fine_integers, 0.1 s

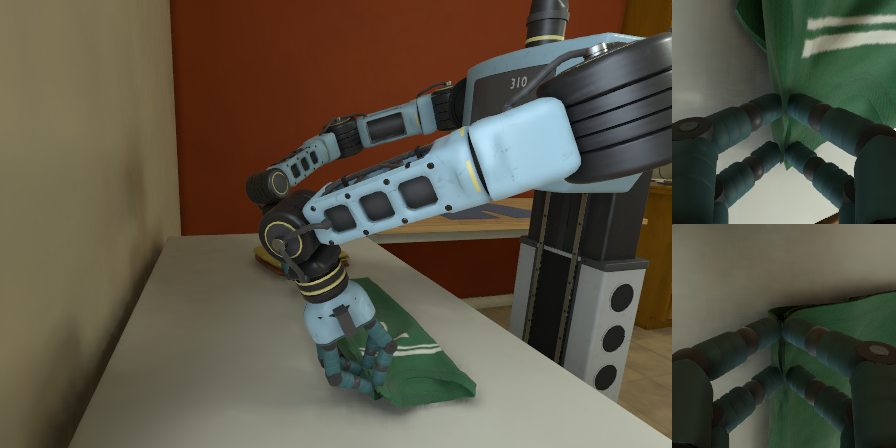R 421 -189 31, -42 0 -91, -91 0 42, 0, tips 19 -9 129, 19 7 128, -19 9 129, -19 -8 129. L 433 175 32, -43 0 -90, -90 0 43, 0, tips 19 9 129, 19 -7 128, -19 -8 129, -19 8 129. Base. Camera 611 589 325, -29 -93 -21, -96 29 4
42074,-18866,3110,19755,-19847,-4390,0,1855,-888,12861,1857,666,12842,-1857,871,12904,-1857,-786,12873,43256,17498,3162,19744,-19786,-4405,0,1851,878,12891,1857,-700,12850,-1857,-827,12916,-1857,814,12915,0,0,0

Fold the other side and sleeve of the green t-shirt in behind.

42997,-18870,2493,19771,-19872,-4352,0,1857,1372,11488,1857,-2683,10278,-1857,-2613,10314,-1857,2642,10289,44171,17513,2448,19760,-19803,-4384,0,1846,-1531,11388,1857,2764,10261,-1857,2635,10289,-1857,-2709,10194,-17,1,0
